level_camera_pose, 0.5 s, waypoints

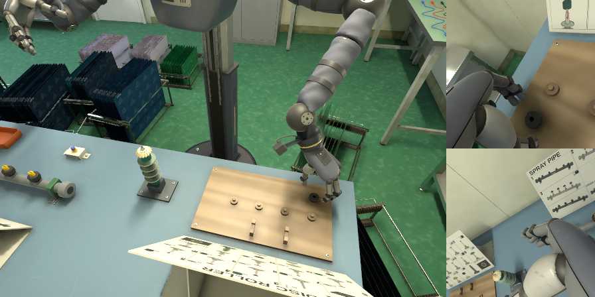R -449 241 649, 78 44 -45, -60 33 -73, 96, tips 15 -12 123, 21 106 124, 4 106 125, -13 107 122, -28 104 102. L 235 627 422, -1 100 0, -67 -1 74, 53, tips 15 -13 124, 24 -81 126, 6 -81 125, -10 -40 66, -21 -39 60. Base. Camera 676, -3 73 69, 100 4 0
R388560412578544455440533427096t500500500i500500500m500500500r500500500l500500500 L559657355499600500433499574053t500500500i500500500m500500500r500500500l500500500 B500500500

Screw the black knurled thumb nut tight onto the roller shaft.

L560659355500600500432500573048t500496500i500504500m500504500l501500500
